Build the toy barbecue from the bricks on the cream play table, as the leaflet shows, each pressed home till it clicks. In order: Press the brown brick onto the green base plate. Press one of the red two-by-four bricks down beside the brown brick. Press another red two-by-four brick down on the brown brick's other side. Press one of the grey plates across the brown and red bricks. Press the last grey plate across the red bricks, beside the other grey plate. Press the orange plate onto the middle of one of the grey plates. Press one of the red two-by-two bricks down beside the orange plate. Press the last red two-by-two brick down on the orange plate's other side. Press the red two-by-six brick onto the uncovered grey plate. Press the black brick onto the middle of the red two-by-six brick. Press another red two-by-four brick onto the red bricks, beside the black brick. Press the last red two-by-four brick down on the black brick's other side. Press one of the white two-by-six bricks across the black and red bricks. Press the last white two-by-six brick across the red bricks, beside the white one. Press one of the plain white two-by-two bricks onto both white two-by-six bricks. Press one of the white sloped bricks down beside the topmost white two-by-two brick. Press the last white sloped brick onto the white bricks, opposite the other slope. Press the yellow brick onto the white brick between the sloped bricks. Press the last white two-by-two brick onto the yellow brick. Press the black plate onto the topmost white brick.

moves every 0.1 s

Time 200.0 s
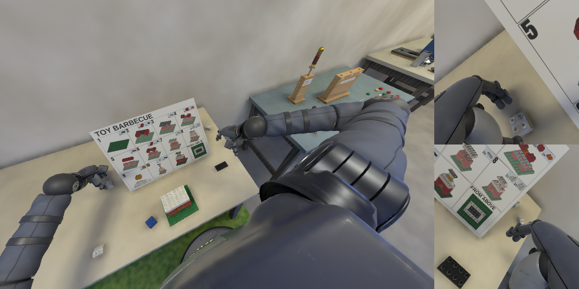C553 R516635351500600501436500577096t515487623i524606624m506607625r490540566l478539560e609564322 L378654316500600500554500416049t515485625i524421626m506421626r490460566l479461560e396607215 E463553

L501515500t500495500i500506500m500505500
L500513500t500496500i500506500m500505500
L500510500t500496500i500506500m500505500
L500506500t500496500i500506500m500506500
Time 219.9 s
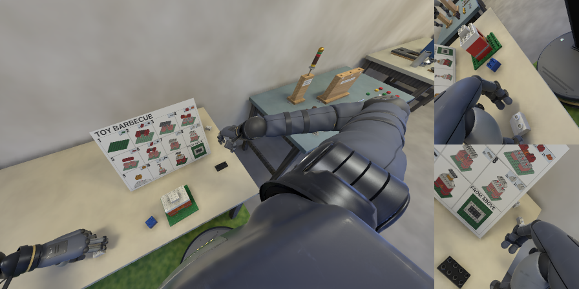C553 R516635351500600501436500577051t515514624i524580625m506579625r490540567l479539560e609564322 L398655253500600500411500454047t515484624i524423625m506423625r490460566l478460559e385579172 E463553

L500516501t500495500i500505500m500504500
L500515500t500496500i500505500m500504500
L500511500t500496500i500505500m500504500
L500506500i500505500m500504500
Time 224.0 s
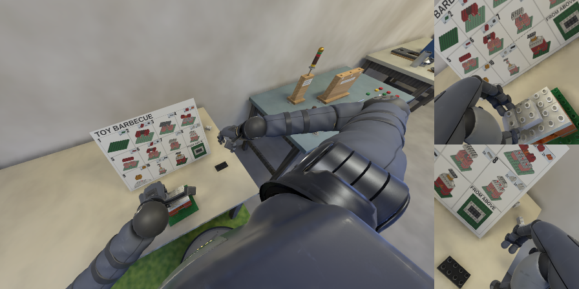C553 R516636351500600501436500577051t515514624i524580625m506579625r490540567l479539560e609564322 L457638291500600502555501416026t515475624i524435625m506434625r490457556l478459551e417623219 E463553

L500506499
L499508499
L498510498
L497510498e495499494
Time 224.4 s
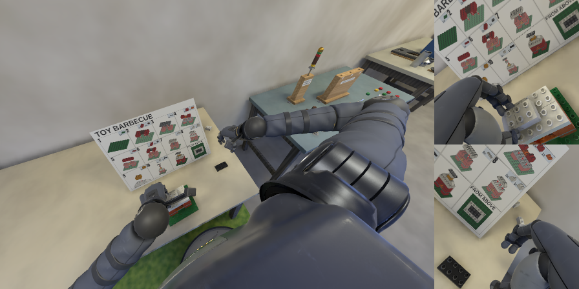C553 R516636351500600501436499577051t515514624i524580625m506579625r490540567l479539560e609564323 L457639291500600503555502416026t515475624i524435625m506434624r490457556l478459551e416623217 E463553

L497511498
L496512498
hold
L497512497
hold
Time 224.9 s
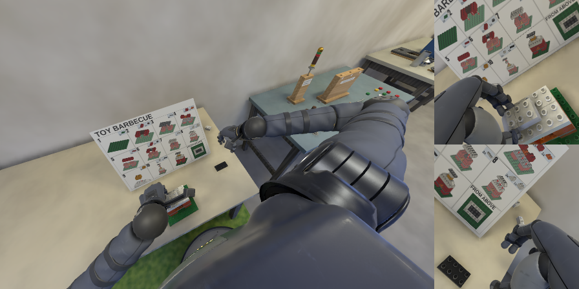C553 R516636351500600501436499577051t515514624i524580625m506579625r490540567l479539560e609564323 L456639292500600503555503416026t515475624i524436625m506435624r490457556l478459551e415622217 E463553

hold
R500496510 L498506499497500500500t501484496i499508498m500506498
R503492521500498499500 L500502500496500500500t500501500i500501500m500501500
R505494538500494499500 L500502500t500502500i500499500m500499500
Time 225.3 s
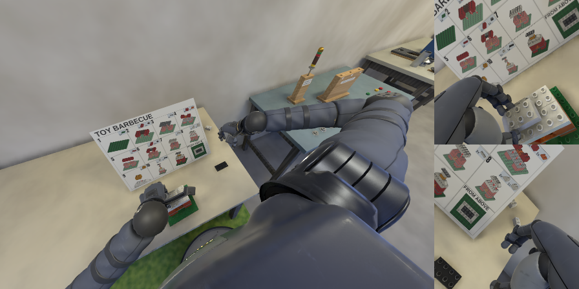C553 R518634357501600500434500575051t515514624i524580625m506579625r490540567l479539560e609562323 L457639291500600500555500416028t515478624i524435625m506434624r490457556l478459551e416622218 E463553

R506497551500491500500 Lt500502500i500497500m500498500
R505500557500490501500 L500501499t500502500i500496500m500496500
R503503558500489500500 L500497500t500507500i500490500m500492500r500501502l500501501
R497507557501487500500 L500486501t500508500i500489500m500489500r500503503l501503503
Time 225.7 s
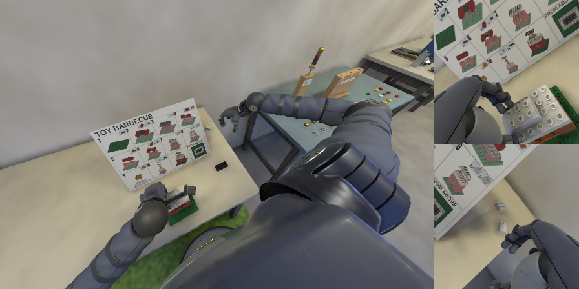C553 R519634382501600500423501564051t515514624i524580625m506579625r490540567l479539560e606569325 L457638291500600500555500416040t515482624i524427625m506427624r490458557l478459551e416622219 E463553

R492510555501487500500 L499475502t500505500m500492501r500501505l501502505
R487512546501489500500 L492469505r500501504
R483512536501490500500 L485468508500501500500e482482524
R480513531501491499500 L478470510500502500500r500500502l500500502e461464526
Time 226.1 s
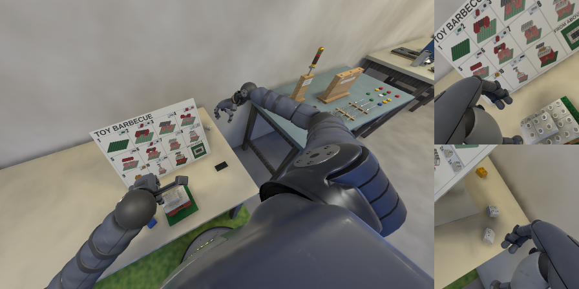C553 R513639401500600500413500550051t515514624i524580625m506579625r490540567l479539560e590584332 L452625294500600500554500416050t515486624i524421625m506421625r490459562l478461556e413618227 E463553

R470517526501491499500 L461479510500503500500r500500502e455463503
R459521519501490500500 L446491508499504500500r500500502l500500502e459472475
R459521508501492500500 L440504497500505500500r500500502e464479452
R465518499501494499500 L441513483501505500500r500500502l501500502e468480436
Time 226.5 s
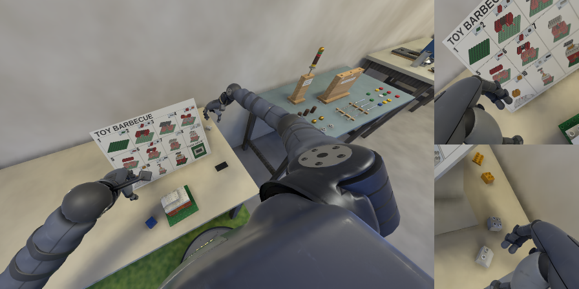C553 R497648408500600499407500538051t515514624i524580625m506580625r490540567l479539560e569592338 L430623295500600499548500412050t515486624i524421625m506421625r490459564l478461558e396605218 E463553

R476515495 L449519469501505500500r500500502
R486512495501498500500 L457520461500505500500
R494509497 L468520459500505500500
R498505498 L477518462
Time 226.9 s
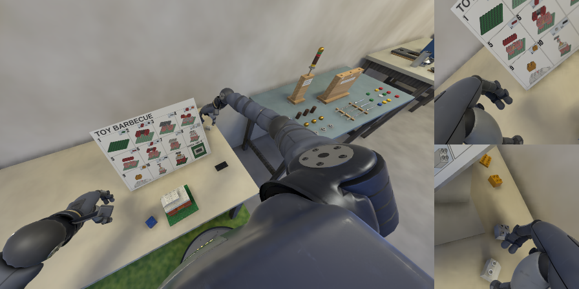C553 R491652407501600500406500535051t515514624i524580625m506580625r490540567l479539560e562595339 L412631279500600500542500409050t515486624i524421625m506421625r490459566l479461559e387594187 E463553

R500502500 L485515470500502500500
L491511479
L496507488500501500500
R500500500 L498505494
